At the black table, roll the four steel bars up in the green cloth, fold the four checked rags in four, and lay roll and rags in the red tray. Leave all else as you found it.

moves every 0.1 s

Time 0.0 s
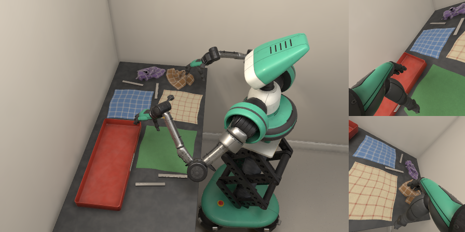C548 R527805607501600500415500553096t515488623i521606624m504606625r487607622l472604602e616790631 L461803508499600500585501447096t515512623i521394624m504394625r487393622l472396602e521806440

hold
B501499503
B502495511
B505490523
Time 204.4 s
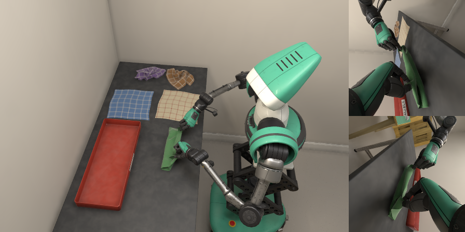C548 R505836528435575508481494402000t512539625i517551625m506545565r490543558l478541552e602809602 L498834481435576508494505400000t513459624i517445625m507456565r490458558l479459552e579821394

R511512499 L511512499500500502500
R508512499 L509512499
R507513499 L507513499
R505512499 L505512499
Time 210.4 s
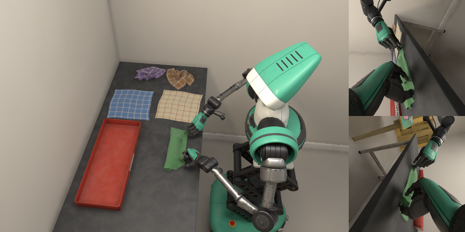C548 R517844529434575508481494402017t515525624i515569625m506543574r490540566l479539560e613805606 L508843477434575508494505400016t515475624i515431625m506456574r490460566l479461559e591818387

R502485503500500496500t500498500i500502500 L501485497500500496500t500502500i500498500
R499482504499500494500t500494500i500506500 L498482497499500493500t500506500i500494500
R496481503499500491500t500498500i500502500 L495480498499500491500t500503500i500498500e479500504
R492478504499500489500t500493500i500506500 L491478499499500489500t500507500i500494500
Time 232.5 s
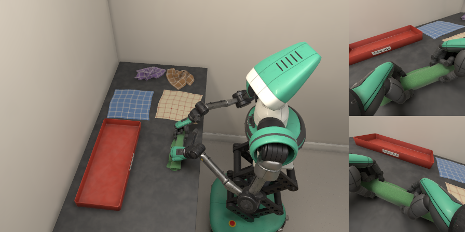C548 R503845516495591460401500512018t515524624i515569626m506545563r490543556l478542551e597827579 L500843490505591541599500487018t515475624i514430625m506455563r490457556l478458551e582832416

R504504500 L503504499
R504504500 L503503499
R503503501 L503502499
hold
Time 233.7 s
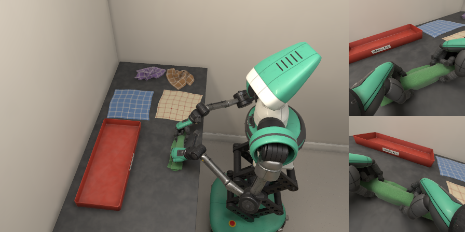C548 R504846516495591460401500513018t516524625i516570626m506545563r490543556l478542551e599827579 L500845490505591541599500487018t516475624i516430626m506455563r490457556l478458551e584833416

Rt500518496i501481495m500500502r500499502l500499501 Lt501480495i502521494m500501502r500501502l500501501
Rt499508498i500491498m500499507r500499504l501499503 Lt500491498i501510498m500502507r500501503l501502505
Rt499501500i499499500m500498508r500498508l501498507 Lt501499500i501502500m500500508r500502508
Rt499500500m500500505r500499505l500499504 Lt501500500i501501500r500501505l500501504
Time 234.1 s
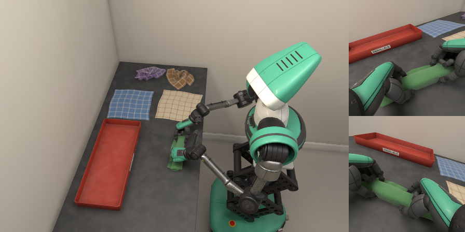C548 R504846516495591460401500512018t516524625i515571626m506543570r490541562l479540556e599827579 L500845490505591541599500487019t515476625i515429626m506456570r490459562l479460555e584833416

Rm500500503 Li500502499m500499504
Rt499499499i500500499m500500502r500500502l500500502 L501500500t500500499i500500499r500500502l500500502
Rt499498499i500501499m500500502 Lt499502499i500499499
R500499500t499497499m500500502r500500502 Lt499503500m500501501r500500502l500500502
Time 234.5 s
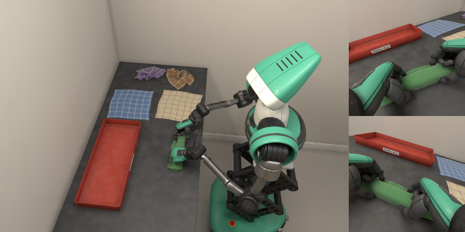C548 R505847516495591460401500512021t515522624i515572625m506543572r490541564l478540558e599827579 L501845490505591540599500487021t515478624i515428625m506455573r490459564l478460558e584833416

Rt500499500i501501499m500500502l501500501 L500499500t500502500i500499500m500501501r500500502
Rt500497500i500503500m500501502r500499501 Lt500503500i500496500m500501501
L500498500i500497500l501501501
R500498500t501496501i500504501r500499501l500499501 Lt500503500i500497500
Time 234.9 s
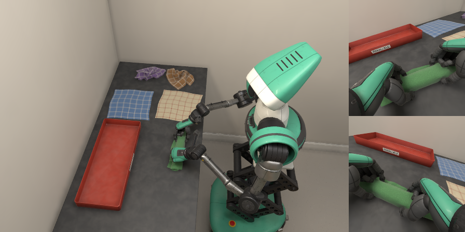C548 R505846516495591460401500512026t515519624i515575625m506544575r490540566l479540559e599827579 L501845490505591540599500487025t515481624i515425625m506456574r490460566l479461559e584833416

Rt500496500i500503500 L500498500t500504500i500497500
R500497500 L500497500
R500494500t500497500i500503500 L500494500t500504500i500497500
R500490500 L500491500
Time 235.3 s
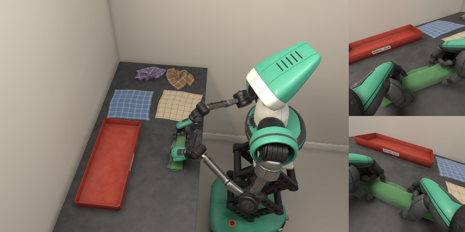C548 R504845516495591460401500512032t515515624i515579625m506544575r490540566l478539560e598827579 L501843490505591541599500487031t515485624i515422625m506456574r490460566l479461560e583833416

R500486500t500497500i500503500 L500486500t500503500i500497500
R500483500i500502500 L500482500
R501481501500498500500t500498500i500503500 L500480499499501501500t500502500i500497500
R501482502501496501500t500498500 L500482497499504501500
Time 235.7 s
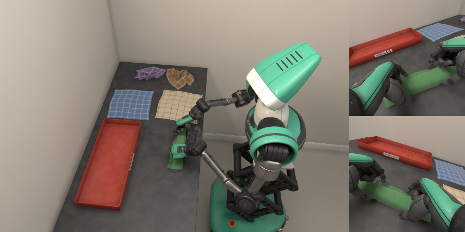C548 R505838516495591460401500511036t515512624i515582625m506544575r490540566l478539560e596826579 L501837489505592540599500487035t514488624i515418625m506456574r490460566l479461560e581832417

R502484505503492502500 L500484494497508503500t501502500
R502487508505488503500 L500486492496512504500
R503488510506485504500 L500488491495515505500t500501500
R503489511507483504500t500499500i500501500 L500489490495517505500i500499500
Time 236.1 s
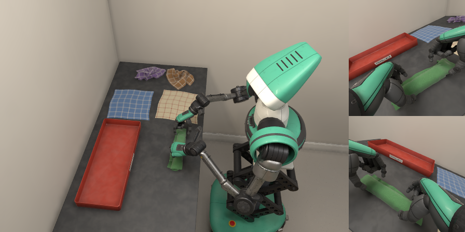C548 R506833519497594466400495494037t515511624i515582625m506544575r490540566l478539560e594823584 L501832486506594534595505470037t515489624i515418625m506456574r490460566l479461560e576830412

R504489511507483504500 L500490489495518505500
R504490511506483504500 L500490489495518505500t500501500
R504490511506483504500 L501490489495517505500
R503490511506483504500t500499500 L501489489495517506500i500499500
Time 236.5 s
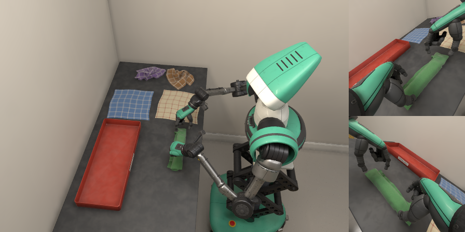C548 R507829524499597474405491470038t515511624i515583625m506544575r490540566l478539560e593817591 L501828481506597525585508447038t515490624i515417625m506456574r490460566l479461560e572825406

R504490511507483504500 L501489489495517506500
R504490511507483504500i500501500 L500490490495517505500
R504490511506483504500 L501490490495517505500
R503491510505484503500 L501491490496515505500
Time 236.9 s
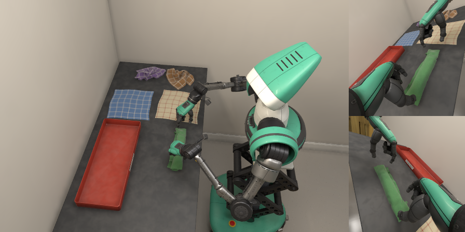C548 R509825529499598483415490448039t515510624i515584625m506544575r490540566l478539560e592812596 L501824477503599517569510428039t515490624i515416625m506456574r490460566l479461560e569821401

R503493508504488502500 L501493492497512504500
R502495505503492502500 L500495495498508502500
L500497498
hold
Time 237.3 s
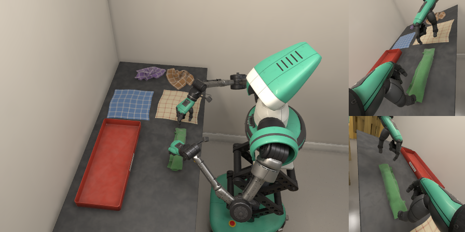C548 R509824531498599486421490439039t515510624i515584625m506544575r490540566l478539560e592809599 L501822475502599514562510422039t515490624i515416625m506456574r490460566l479461560e567819399

L500500500500500500500
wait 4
R500500500
hold
hold
B501497500
B504489500
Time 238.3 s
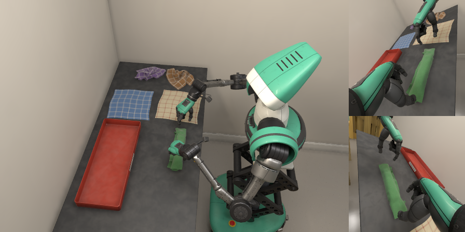C548 R509824531498599486421490440039t515510624i515584625m506544575r490540566l478539560e592809599 L501822475502599514562510422039t515490624i515416625m506456574r490460566l479461560e567819399

B508476500
B511462499
B515451499
B518443499
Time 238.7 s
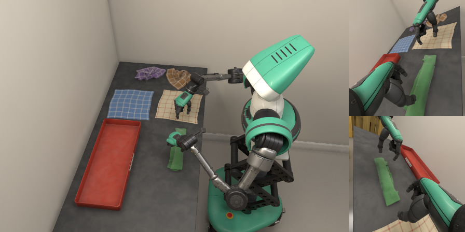C548 R506824547498599486421490440039t515510624i515584625m506544575r490540566l478539560e589809612 L498822492502599514561510422039t515490624i515416625m506456574r490460566l479461560e565819413

B520438499
B520435499
B520436499
B519439499
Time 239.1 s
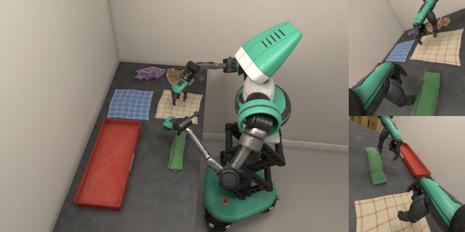C548 R502824574498599486421490440039t515510624i515584625m506544575r490540566l478539560e585809638 L493822519502599514561510422039t515490624i515416625m506456574r490460566l479461560e560819439

B517446499
B514455500
B510468500
R501499496501500500500 B506481500
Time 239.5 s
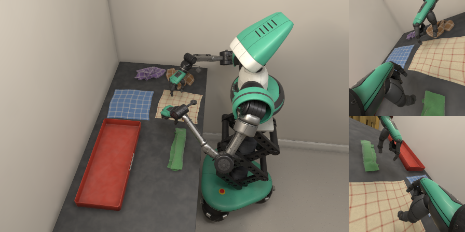C548 R499824592498599485421490440039t515510624i515584625m506544575r490540566l478539560e582809658 L490822537502599513561510421039t515490624i515416625m506456574r490460566l479461560e556819458

hold
hold
R500499497
hold
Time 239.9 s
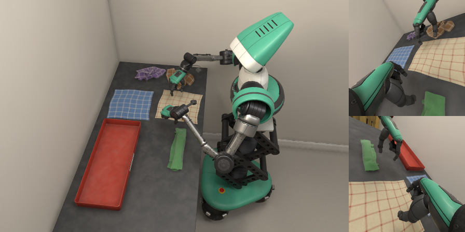C548 R499824591498599486421490440039t515510624i515584625m506544575r490540566l478539560e581809659 L490822536502599514561510422039t515490624i515416625m506456574r490460566l479461560e556819460

hold
hold
hold
hold
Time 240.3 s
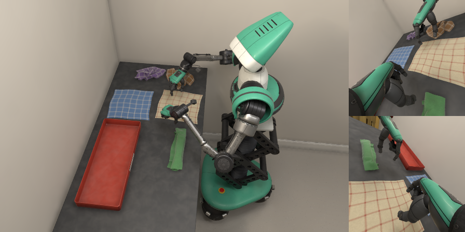C548 R498824592498599486421490440039t515510624i515584625m506544575r490540566l478539560e581809659 L490822537502599514561510421039t515490624i515416625m506456574r490460566l479461560e556819460

R501500501500501500500 L501501501500499500500
R502502504500503500500 L501502504500497499500
R503504508499507499500 L502504508500494499500
R505505510499510498500t500501500i500499500 L503505510500492499500t500499500i500501500
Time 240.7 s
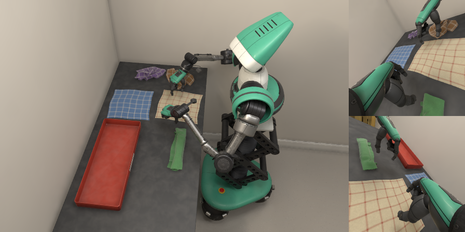C548 R499825594498599486417490445039t515510624i515584625m506544575r490540566l478539560e583809660 L491823538502599514565509425039t515490624i515416625m506456574r490460566l479461560e556819461

R506507513499513498500 L504507514500489498500
R507509516499516498500 L505508516500487498500i500502500
R508511519499518498500t500505500i500495500m500500499r500500499l500500499 L505510518500485498500t500499500
R509511520499518497500t500502500i500498500r500501500l501500500 L506511519500484497500
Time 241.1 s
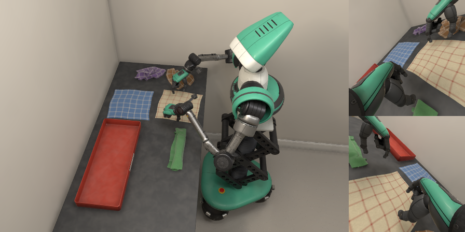C548 R502829600498599485407492465035t515513624i515581625m506544574r490540566l478539559e591809663 L493827545502599515578507438037t515489624i515418625m506456574r490460566l479461560e557823465

R509511519499518497500t500504500i500496500 L506511520500484497500t500495500i500505500r500500499l500500499
R509511519499519497500t500499500i500499500 L505511520500484497500t500498500i500501500r499500500l500499500
R509511519499519497500t500499500i500501500 L505511519500485498500t500496500i500504500l500499500
R508510520499519497500t500499500i500501500 L505511519500485498500t500500501i500499500l500500501
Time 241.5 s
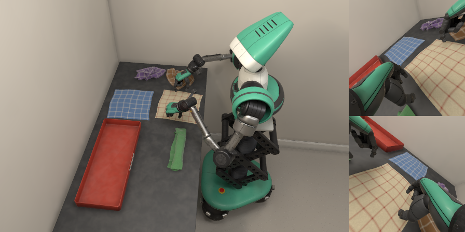C548 R506833608497599483401496490034t515513624i515580625m506544574r490541566l479539560e599808664 L495832553503599516590504457031t515485624i515421625m506456574r490460566l479460559e558826473

R508510519499518497500t500501500 L506510518500485498500t500501500
R508510518499517497500i500499500 L506509518500485498500t500501500i500499500
R507509515500515498500 L505508516500487498500r501500500
R506507512500512498500 L503507513500490498500
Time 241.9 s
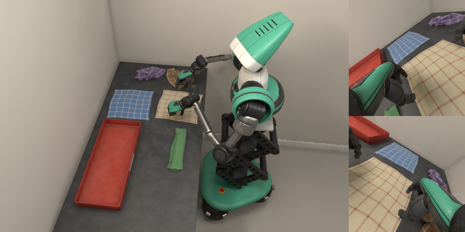C548 R509837615497598483401499513033t515514624i515580625m506544574r490541566l479539560e605808664 L497835559503599517597501475033t515486624i515420625m506456574r490460566l478461560e559830481

R504505508500508499500 L502505508500493499500
R502503506500505499500 L501503505500495499500
hold
hold
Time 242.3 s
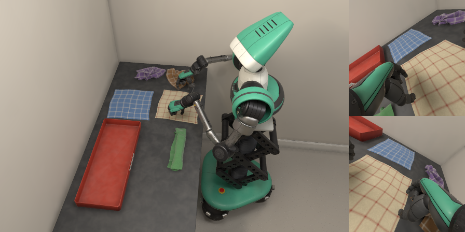C548 R510838617497598483402500519033t515514624i515579625m506544574r490541566l479539560e607808664 L497837561504598517598500481033t515486624i515420625m506456574r490460566l479461560e560830485

R500500500 L500500500
hold
R501500500500501500500
hold
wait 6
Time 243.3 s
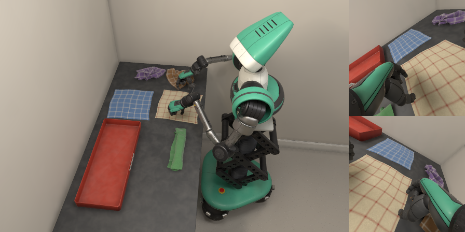C548 R510838617497598483402500520033t515514624i515579625m506544574r490541566l479539560e607808664 L497837561503598517598500481033t515486624i515420625m506456574r490460566l479461560e560830485

R499502500 L499502500
R499504499 L499504500
R499508499 L500508499
R499510499 L501510498
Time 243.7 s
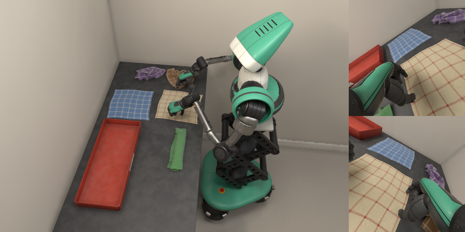C548 R509840617497598483402500520033t515514624i515579625m506544574r490541566l479539560e607809663 L497839561504598517598500481033t515486624i515420625m506456574r490460566l479461560e560831484

R499512499 L501512498
R499512499 L500512499
R499513499 L500513499
R498512499 L500512499
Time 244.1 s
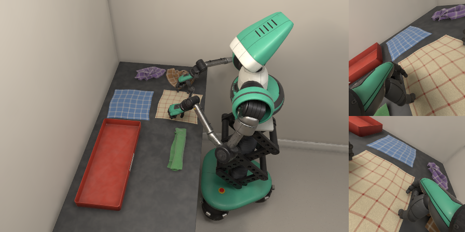C548 R509845616497598483402500520033t515514624i515579625m506544574r490541566l479539560e608810662 L497843561504598517598500481033t515486624i515420625m506456574r490460566l479461560e563831483

R499509499 L500509499
R499505500 L500506499
R500503500 L500503499
hold
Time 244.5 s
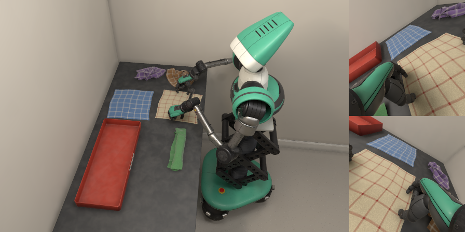C548 R508847616496598483402500520033t515514624i515579625m506544574r490541566l479539560e608811661 L497846560503598517598500481033t515486624i515420625m506456574r490460566l479461560e564831482

hold
Rt500503500i500498500 Lt500498500i500502500
Rt500505500i500495500 Lt500493500i501507500r500500499l500500499
Rt501513499i501487499m500500498r500500497l500500498 Lt500484498i501515498m500500497r500500497l500500497
Rt501521497i502480497m500500497l500500497 Lt501479496i502520496l501500497
Rt501520496i502483496m500500497r500500497 Li501514497m500500497r500500497l501499497
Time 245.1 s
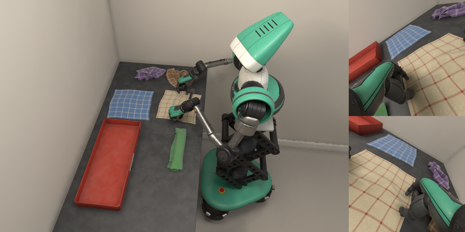C548 R509847616497598483402500520017t516524624i516566624m506544572r490541564l479539558e608811661 L497846560504598517598500481011t516472623i516435623m506456571r491460564l479461557e564831482

Rt500511498i500492498m500500497r500500497l501500497 Lt499510502i499490502m500500502r499500502l500500502
Rt500502501i500500501m500500497r500500497 Ll500500502
Rt499497502i499503502m500500497r500500497l501501498 Lt499515503i499487503r500500502
R500501500t499496502i499503502m500500497r500500497l500501498 Lt499511501i499493501m500500502r500500501l500500501
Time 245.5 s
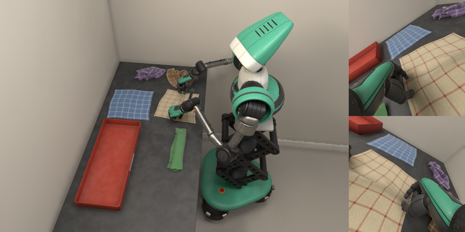C548 R508847616496598483402500520002t516535622i517559623m507544568r490540560l479539555e608811661 L497846560503598517598500481020t516477624i516428625m506457573r490460565l479461559e564831482

Rr500501498 Lt499509501i499494501
Rm499500500r500501500 Lt499508500i499494500
R500500500t499498501i499501501m500500502r500501501l500500501 L499500500i499494500
Rr500500502l500500502 Lt499506500
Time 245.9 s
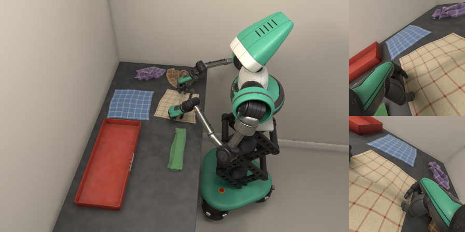C548 R508847616496598483402500520004t516533623i516560624m506544567r490541559l479540554e608811661 L497846560503598517598500481028t515483624i515424625m507457575r490460566l478461559e564831482

Rm500500502 L500500500
Rt500501500 Lt500499500
Ri500500501 Lt500498500i500499500
Rt500502500i500499500m500500501r500500501l500500501 Lt500497500
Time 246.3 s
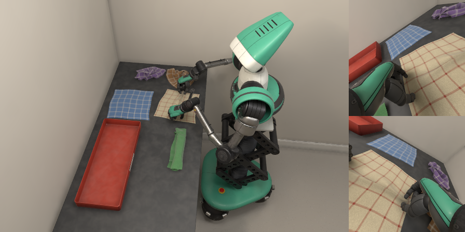C548 R508847616496598483402500520004t516533623i516560625m506544569r490541561l479540555e608811661 L497845560503598517598500481031t515485624i515422625m507457575r490460566l478461559e564831482

R500502500t500506499i501494499m500500499r499500500l501500500 L500501500t500497500i500501500
R500503500m500500497r499501498l500501498 L500502500t500497500
Rt500503499i500497499 Li500502500
Lt500497500
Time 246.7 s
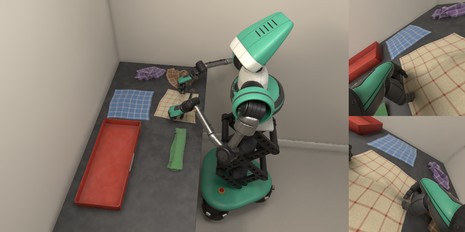C548 R508847616496598483402500520000t516537623i516555624m506544566r490542560l478541554e608811661 L497846560503598517598500481029t515483624i515423625m507457575r490460566l478461559e564831482

Rt500499501i500502501m500500501 L499502500i500503500
Rt499498501m500500502r500499501l501499501 Lt500497500
Rt499497501i499503501m500500503r500499502l501499502
Rt499498501r500499503l501499502 Li500502501
Rt499498501m500500502l500499502 Lt499497500
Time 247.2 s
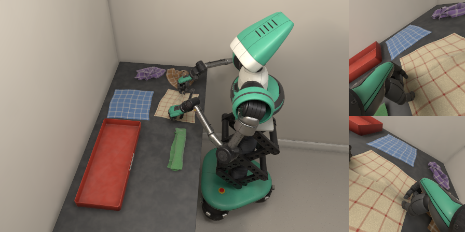C548 R508847616496598483402500520000t516537623i516556624m506544569r490541562l479540556e608811661 L497845560503598517598500481026t515481625i515425626m507457575r490460566l478461559e564831482

Rm500500502r500500502 Li500502500
Rt500497501m500500502l500500502
Rm500500502
Rr500500501
Lt500498500i500503500
Ri499503501m500500501r500500501
Rt499496501i499504501m500500502r500500502l501500501 Lt500497500i500504500
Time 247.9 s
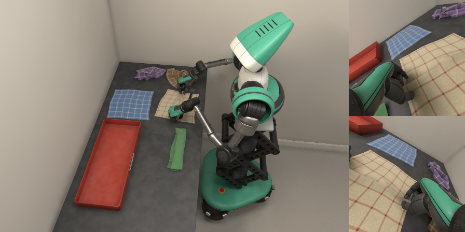C548 R508847616496598483402500520000t516537623i516557624m507544573r490541564l478539558e608811661 L497845560503598517598500481022t515479625i515427626m507457575r490460566l478461559e564831482

Lt501492499i501508499m500500499r500500499
Rl500500501 Lt501485497i502515497m500500497r500500497l501500497
Rt499495501i499504501 Lt502478494i503521494
R500503501 L500502501i502517495m500500497r500500497
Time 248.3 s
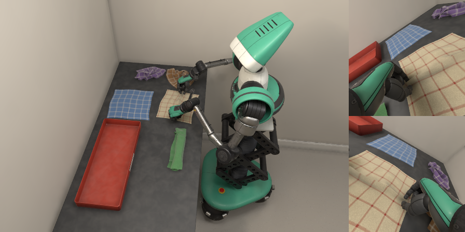C548 R508847616496598483402500520000t515536624i516558625m507544574r490541566l478539559e608811661 L497846560504598517598500481000t516465622i517443623m507457572r490460563l479461557e564831482

Ri499504501 Lt501491498i501508498m500500497r500500497l501500498
Rt499495501i499504501 Lt500498500i500501500m500500497l501500498
Rt499497501i499503501 Lt500499501i500500501m500500497r500500497l500500498
Lt499501501i499499501m500500497l500500498
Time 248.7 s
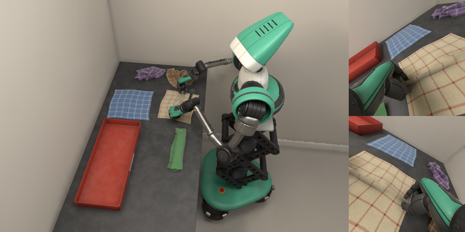C548 R508847616496598483402500520001t516535624i516558625m507544574r490541566l478539559e608811661 L497846560503598517598500481000t516461622i517445623m507456568r490460560l479461554e564831482

Rt500501500i500499500 Lt499502501i499498501m500500497r500499497l500499498
Rt500506498i501494498m500500497r500500497l501500498 Lt499503501i499498501m500499498r500499499
Lr500499500l500499500
Rt500505499m500500497r500500497l501500497 Lt500504501i500497501m500500502r500500501l500500501
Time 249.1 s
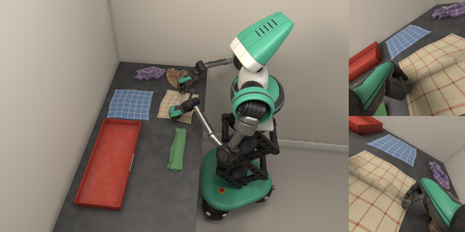C548 R508847616496598483402500520000t516538623i516555624m507544571r490541563l479539557e608811661 L497846561503598517598500481000t516463623i516444624m507456566r490459559l479459553e564831482

Rt500505499i501496499m500500497r500500497 Lt499505502i499495502m499501509r500501508l500501507
Rt500508498i501493498m500500497l501500498 Lt500500501i500499500m499501507r500501506l500501506
Rm500500497r500500497l501501498 Lt500494499i500505499m500500501r500499501l500500501
Rt500506498i501495498m500500497l500500498 Li501506498m500500497r500500497l501500497
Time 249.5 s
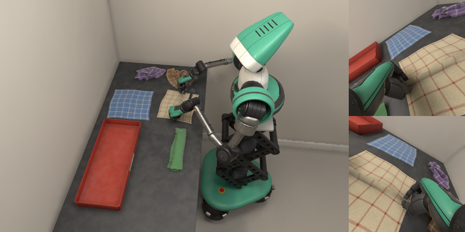C548 R508847616496598483402500520000t516538623i516554624m507544568r490540560l479540555e608811661 L497846561503598517598500481000t516462623i516445624m506457571r490459563l478460557e564831482

Rt500505499i501496499m500500497r500501497l500500498 Lt501494498i501505498m500500497r500500497l501499497
Rt499504499i500498499m500500497l500501498 Lt501491497i502508497m500500497r500500497l501499498
Rt500503499 Li501508497m500500497r500500497l500500498
Rt499502500i500499500m500501500r500501500l500501500 Lt500490497i501509497m500500497r500500497l500500498
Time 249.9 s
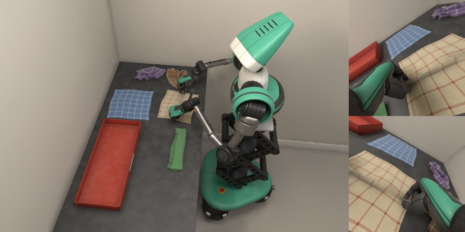C548 R508847616496598483402500520000t516539623i516555624m507544565r490541558l479541552e608811661 L497846560503598517598500481000t516461623i517446624m506457568r490460560l479460555e564831482

Rt499501500i500499500m500500502r500501501l500500501 Lm500500497r500499497l500500498
Lt500491497m500500497l500499498
Ri500499500m500499502r500500502l500499502 Lt500493498i501508498l500499498
Rt499500500i500500501m500500502r500499502 Lt500494498i501506498m500499498r499499499
Rt500504499i501497499m500500502r500499502l501499502 Lt501491497i502509497
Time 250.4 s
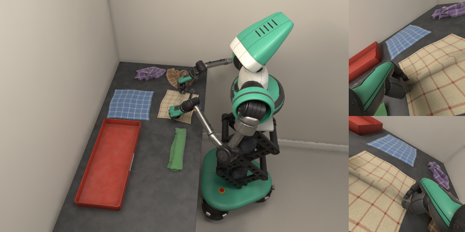C548 R508847616496598483402500520000t516538624i516554625m507544568r490541560l478540555e608811661 L497846561503598517598500481000t516461623i517446624m506456564r490458557l478459551e564831482

Rt500509497i501492497m499500500r499500500l501500500 Lt501489496i502510496m500499499r499499499
Rt501513496i502489496m500500498r500501498l500501498 Lr500499499
Ri502489496m500500497l500501498
Rm500500497r500501497l500501498
Rt500513495i501489495m500500497l500501498
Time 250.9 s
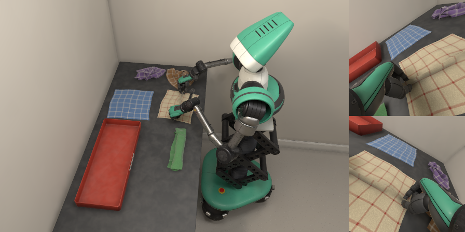C548 R508847616496598483402500520000t516539624i517554625m506544565r490542558l478541553e608811661 L497846561503598517598500481000t516461623i517446624m506455563r490458556l478459551e564831482

Rm500501498r499501498 Lr500499500
Rm500501498
Ri502488496r500501499l500500499
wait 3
L500500500
L500499501
L500498501t500493498i501506498m500500502r500501502l500500501
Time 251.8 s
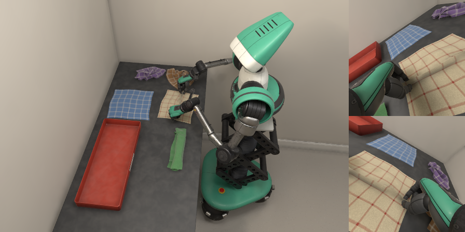C548 R508847616496598483402500520000t516539624i516553625m506545563r490543556l478542551e608811661 L497846561504598517598500481000t516461623i517446624m506455563r490457556l478459551e564831482

L499497501t499501500i499499500m500503504r500503504l500501503
L499496501t499507501i498493501m500501509r500501506l500501505
L499497501r500501504l500501504
L498498501t500509501i499491501m500499505
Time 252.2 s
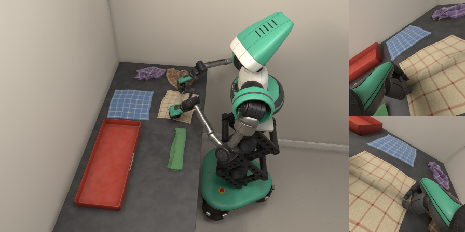C548 R508847616496598483402500520000t516539624i516553625m506545563r490543556l478542551e608811661 L497844561503598517598500481002t515466624i516440625m506457571r490459562l478460556e563831483

L497499500t500504500i500497500m500500502r500500502l500500502
L496499500t500506500i500494500m500500502r500500502
L496500501t500502500i500498500r500500502l501500502
L496500501t500506500i499494500r500500502
